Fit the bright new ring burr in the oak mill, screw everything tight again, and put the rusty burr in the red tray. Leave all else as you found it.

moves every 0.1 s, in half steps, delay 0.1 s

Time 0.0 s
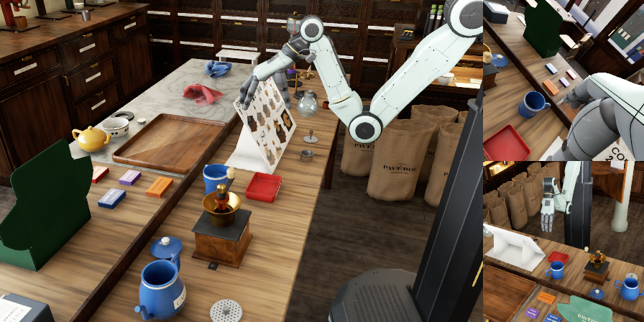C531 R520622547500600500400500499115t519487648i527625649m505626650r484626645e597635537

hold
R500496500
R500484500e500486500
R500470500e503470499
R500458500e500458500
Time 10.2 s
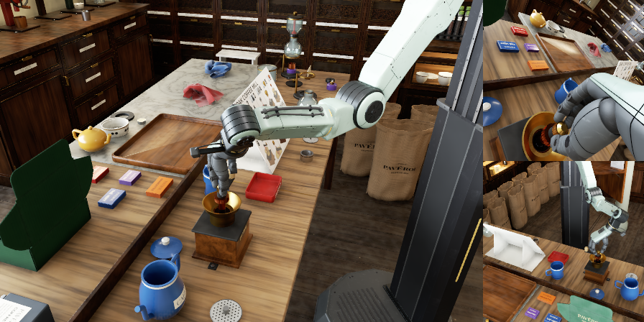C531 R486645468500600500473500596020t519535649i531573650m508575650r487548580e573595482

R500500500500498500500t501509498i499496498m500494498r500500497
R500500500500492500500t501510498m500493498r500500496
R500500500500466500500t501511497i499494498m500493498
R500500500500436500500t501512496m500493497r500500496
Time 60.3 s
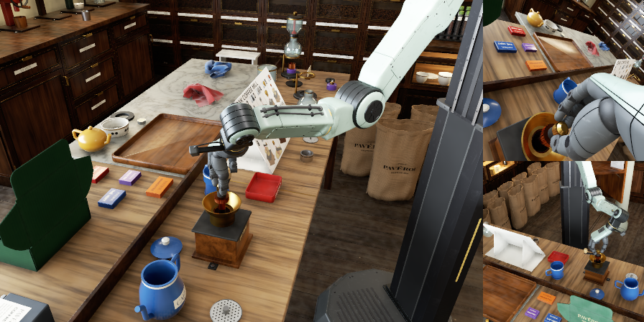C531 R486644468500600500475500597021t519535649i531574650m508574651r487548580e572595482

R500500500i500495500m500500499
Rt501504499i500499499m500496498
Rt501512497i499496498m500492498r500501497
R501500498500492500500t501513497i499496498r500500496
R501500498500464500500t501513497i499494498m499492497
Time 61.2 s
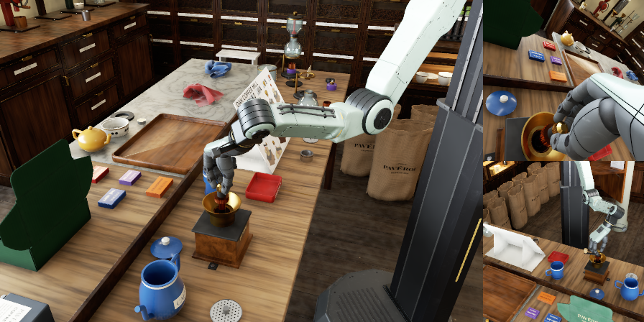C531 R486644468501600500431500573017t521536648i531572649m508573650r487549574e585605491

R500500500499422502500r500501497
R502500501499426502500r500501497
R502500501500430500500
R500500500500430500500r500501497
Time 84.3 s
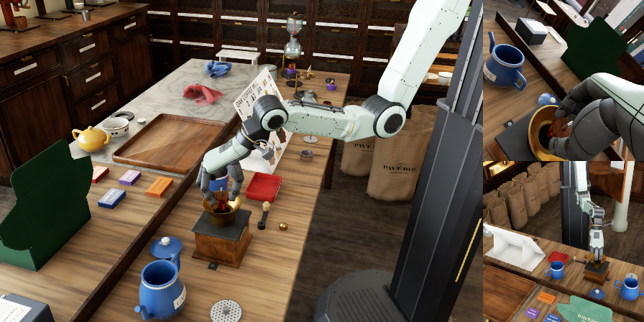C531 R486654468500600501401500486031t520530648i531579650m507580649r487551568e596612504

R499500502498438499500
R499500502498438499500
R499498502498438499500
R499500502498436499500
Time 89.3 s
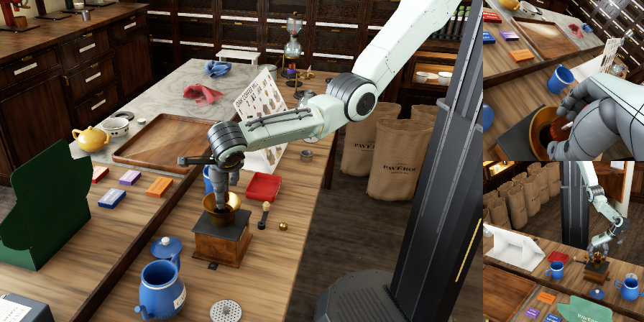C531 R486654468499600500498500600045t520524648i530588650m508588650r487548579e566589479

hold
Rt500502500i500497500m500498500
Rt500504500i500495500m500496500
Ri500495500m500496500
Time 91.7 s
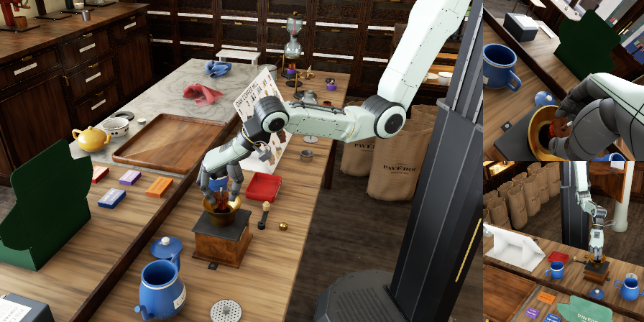C531 R486653468500600500401500489031t520529649i531579650m508580649r486552568e596612503

R499500502500438500500
R499500502498438499500
R499500502498438499500
R499500502498436499500
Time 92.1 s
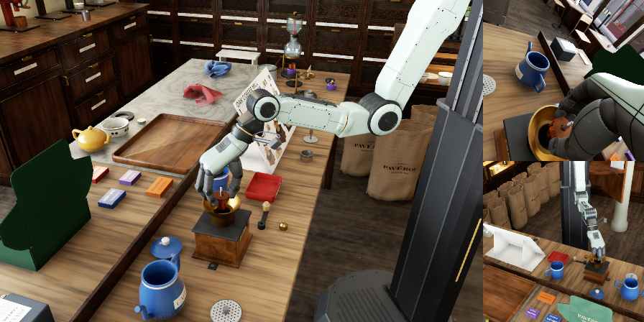C531 R486653468500600501413500450031t520529649i531579650m508580649r486552568e592611506

R499500502498434499500
R499500502498434499500
R499500502500430497500
R499500502500426497500
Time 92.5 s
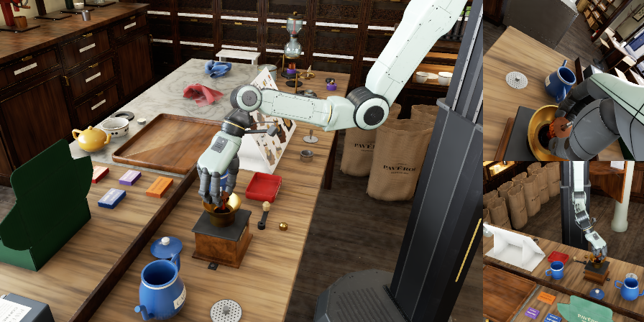C531 R486653468499600501455500411031t520529649i531579650m508580649r486552568e582607508

R496500502500424497500
R497500500500422497500
R499500502500424497500
R497500500500428497500
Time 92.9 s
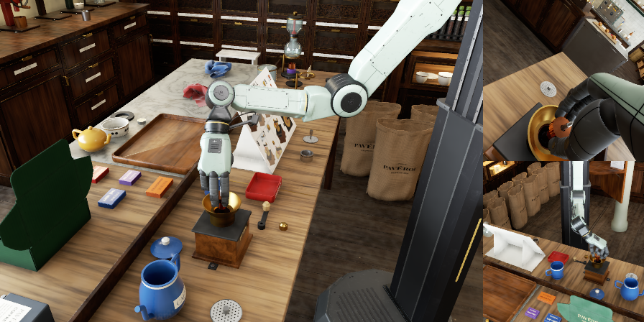C531 R486653468499600500504500400031t521530649i531579650m508580649r486552568e566596508

R497500500500444497500
R499498502500472497500
hold
hold
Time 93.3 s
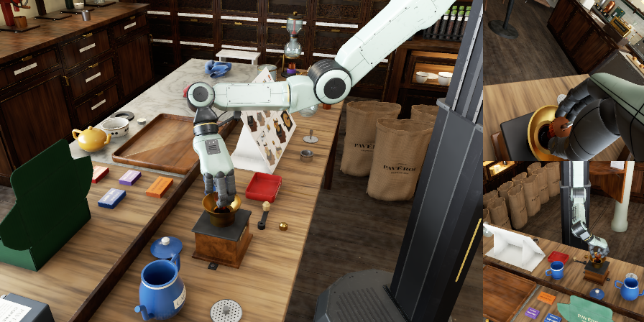C531 R486653468500600500530500405031t521530649i531580650m508580649r486552568e557589506

Rt498512497i498492498m500495498
Rt499505499i499497499m500498499
R497500500t500499500i500501500m500501500
R497500500501506498500
R500500500501530498500t500499500
R500500500500554500500t500499500i500501500m500501500
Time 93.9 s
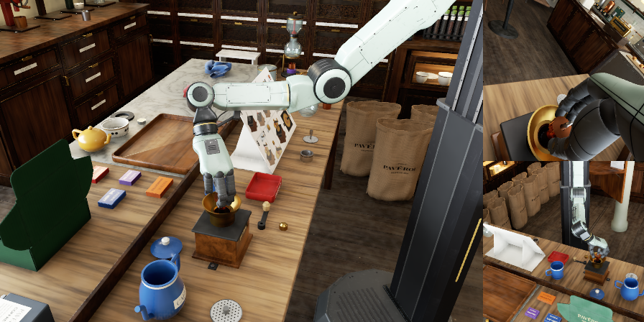C531 R486653468500600500521500402035t521528649i532582650m508582650r486552568e560591507

R502500501500568500500t500497500i500502500m500503500
R502500501500576500500t500494500i500507500m500506500r500499503
R502500501500578500500t499495500i499507500r500499506
R501500498500576500500t499498500i499504500r500499506
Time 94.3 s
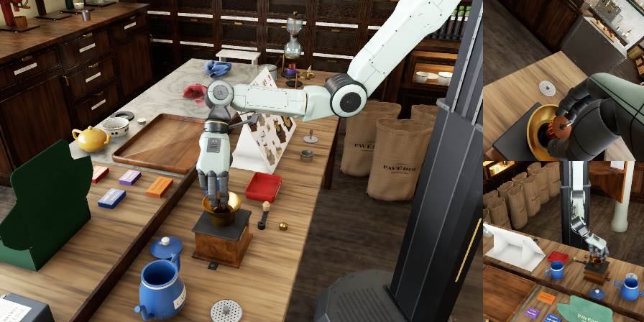C531 R486653468500600500473500404043t521524649i532586650m508586650r486552569e576604509

R501502498500574500500t499501500r501499506
R501502498500570500500r501498505
R500500500500566500500r501498505
R501500498502564501500
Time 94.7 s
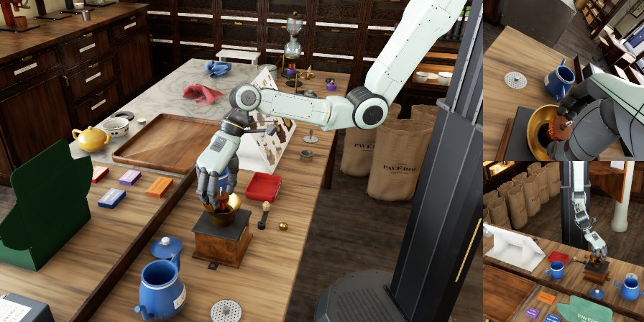C531 R486653468501600500427500432045t520524649i531589650m508588650r487550577e589610508

R501502498502562501500r500499502
R501502498502562501500
R500502500500562500500
R498500499500562500500
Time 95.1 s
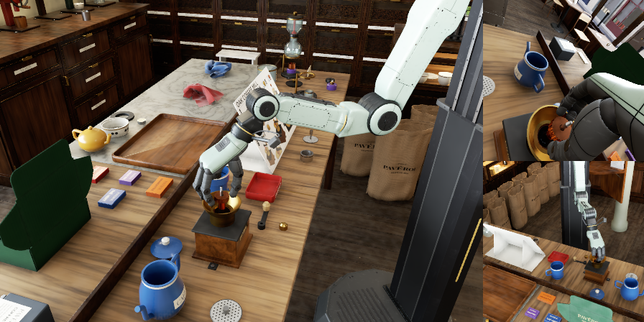C531 R486653468500600500404500473045t520524649i531589650m508588650r487548579e595612505

R500502500502562501500
R501502498503564500500
R500500497501566498500
R498500499500568500500
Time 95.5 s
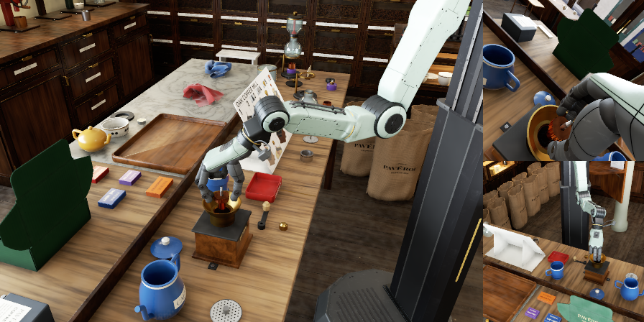C531 R486653468500600499402500521045t519524649i531589650m508588650r487548579e594611499

R500502500503570500500
R501500498501572498500
R500500497501576498500
R500500500501578498500
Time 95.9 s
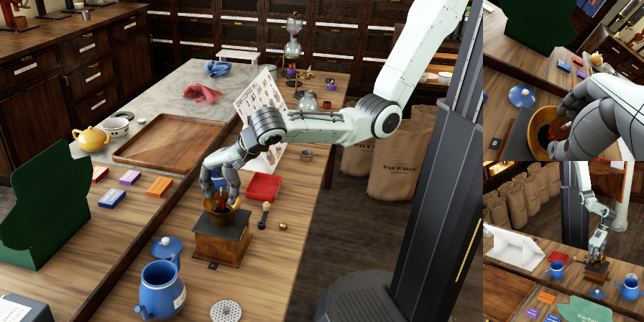C531 R486653468499600499433500574045t519524649i531589650m508588650r487548579e585605491

R500500500501580498500
R500500500501578498500
R501498498500572497500
R500498500500558497500
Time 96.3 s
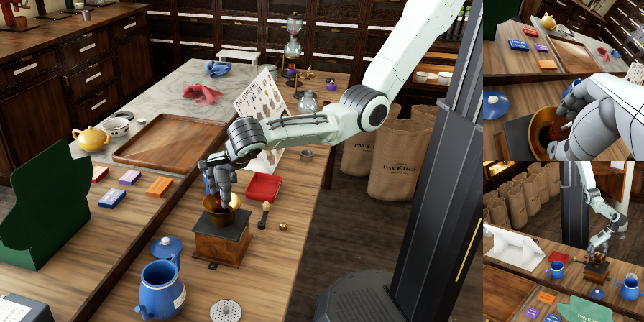C531 R486653468499600500478500597045t519524649i531589650m508588650r487548579e571593481

R500498500501530498500
R502498501501508498500
hold
hold
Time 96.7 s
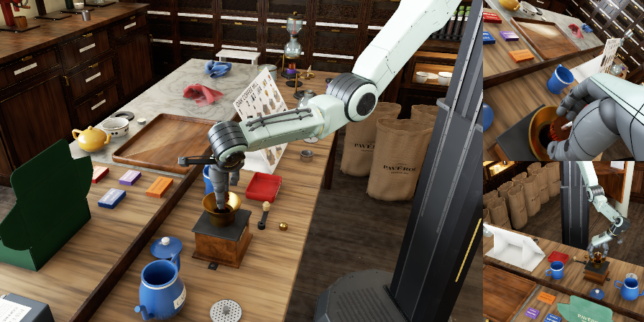C531 R486653468499600500498500600045t519524649i531589650m508588650r487548579e566589479

Rt500504500i500496500m500497500
R498502499t500506500i500493500m500495500
hold
Rt500505500i500493500m500495500
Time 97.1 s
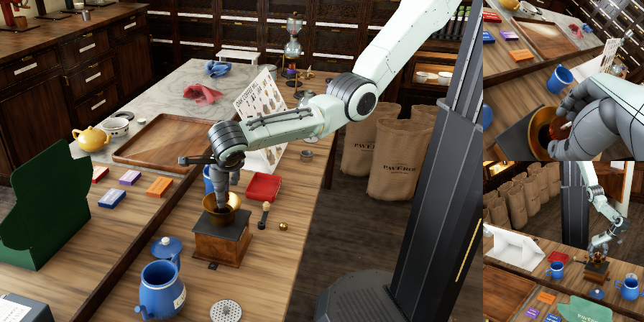C531 R486653468500600500497500600037t520528649i531584650m508584650r487548579e566588479

R502500501500498500500t500500499i500493500m500495500
Rt500501500i500498500m500499500
Rt500508499i499496499m500498499r500500499
Rt501515497i499495498m499497498r500500497
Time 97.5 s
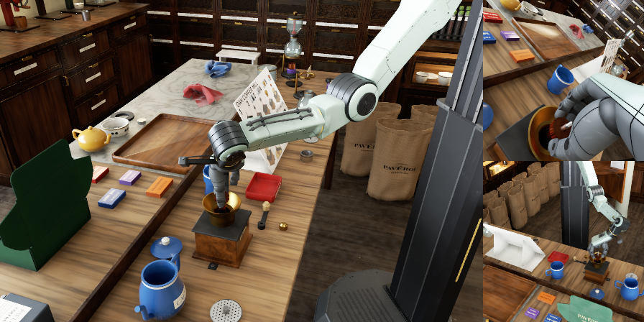C531 R486653468500600500497500600034t520527649i531580651m508582650r487548579e566589480

R500500500500498500500t501518496i499493498m499494498r500500496
R500500500500494500500
R502500501500470500500t500517496i499490498m500492498r500500497
R502500501500446500500r500500497
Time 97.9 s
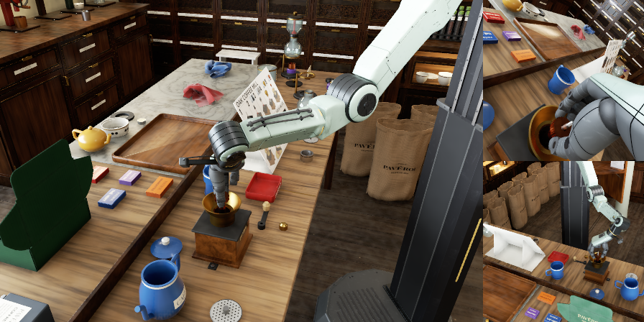C531 R486653468500600500487500599032t520530649i531580650m508582650r487548575e569592481

R502500501500430500500r500500497
R502500501500422500500r500501497
R502500501500420500500r500501497
R502500501500422500500
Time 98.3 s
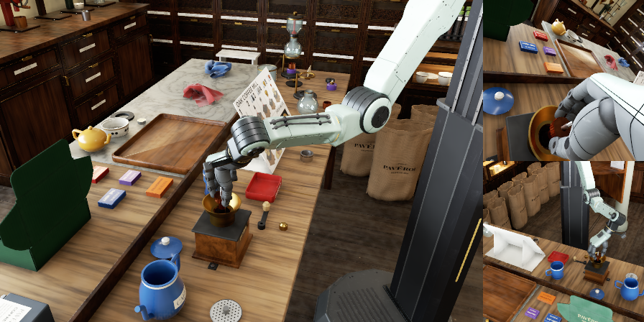C531 R486653468501600500436500577031t520530649i531580651m508581650r487549571e583604489

R500500503499424502500r500501497
R500500503499426502500
R500500503499428502500
R500500503500432500500r499502499
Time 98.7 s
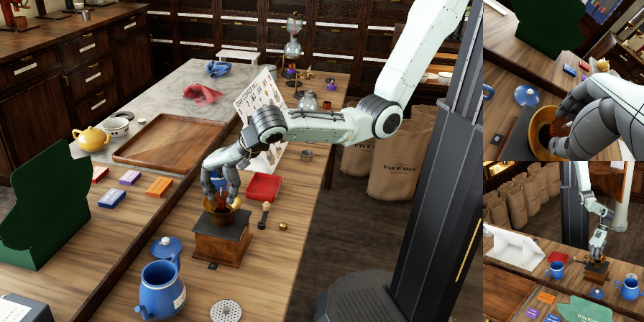C531 R486653468500600500407500537031t520530649i531580651m508581650r487550569e593610498

R500500503500434500500
R499500502497434500500
R498500503497436500500
R498500503500438500500
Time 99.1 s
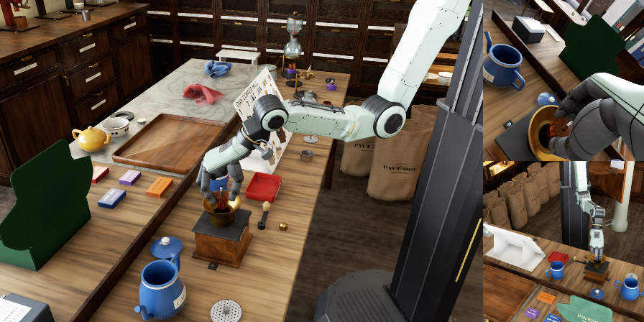C531 R486653468500600500401500488031t520530649i531580651m508581650r486552568e595612504

R498500503500438500500
R498500503498438499500
R498500503498436499500
R498500503498434499500
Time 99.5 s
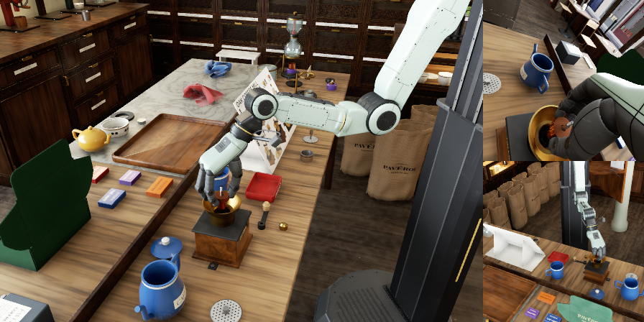C531 R487653468500600501421500439031t520530649i531580651m508581650r486552568e590611507

R498500503498432499500
R496500502500428500500
R496500502500426500500
R496500502498424499500
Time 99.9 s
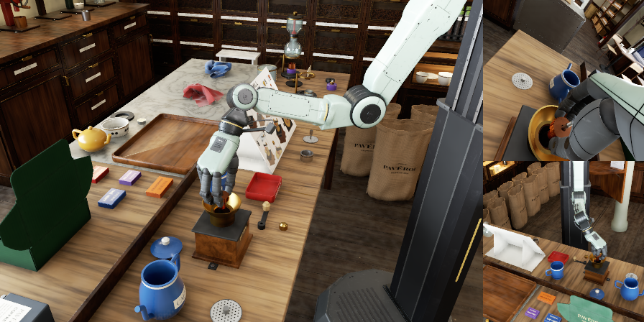C531 R487653468500600501456500410031t520530649i531580651m508581650r486552568e578605509

R496500502498420499500
R497500500501424498500
R497500500501428498500
R497498500500446500500
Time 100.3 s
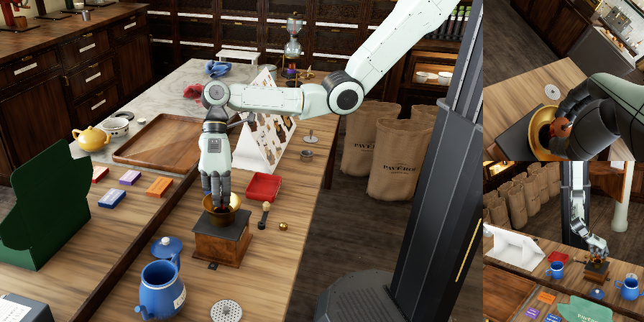C531 R487653468500600500512500401031t520530649i531580651m508581650r486552568e561592507

R497498500500474500500
hold
hold
Rt499512497i499493498m500495498
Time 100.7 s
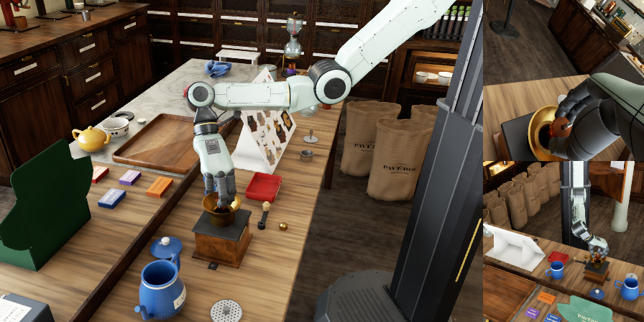C531 R487653468500600500530500405031t520530649i531580651m508581650r486552568e557589506

R496500499500502500500t500504499i500498499m500498499
Rt500499500i500501500m500501500
R497500500500506500500
R497500500500528500500t500499500i500501500m500501500
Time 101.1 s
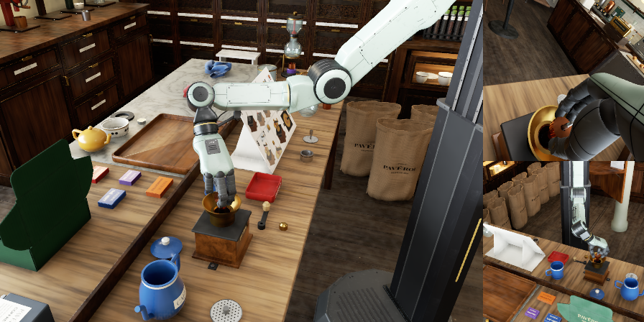C531 R486653468500600500529500404034t521529649i532581651m508583650r486552568e558589507

R498500499500552500500m500501500
R502500501500568500500t500497500i500502500m500503500
R502500501500576500500t499494500i499508500m500506500r500499503
R502500501500578500500i499509499m500505500r500499506
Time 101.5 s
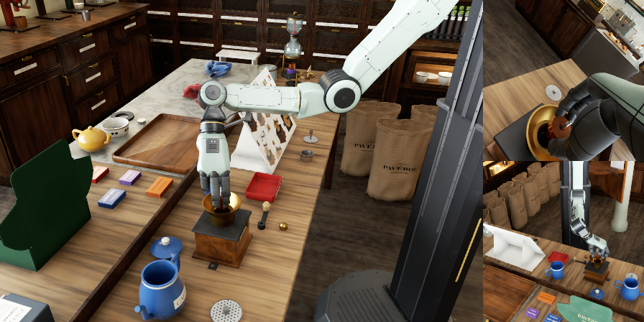C531 R486653468500600500480500402040t520526649i532585651m508586650r486552568e572601509

R501500498500576500500t499498500i499505499m500503500r500499506
R501502498500574503500i500500499r500499506
R501502498500570503500i500498500r501499505
R501500498500568500500r501498505
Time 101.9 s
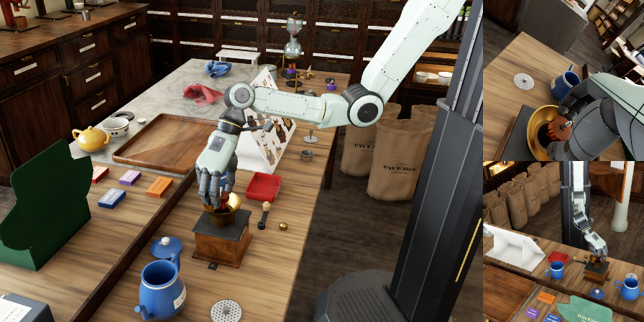C531 R486653468500600500436500423047t519523649i531589650m508589650r486550575e587609508

R500500500500564500500
R500502500502562501500r500499502
R498502499502562501500
R501502498502562501500
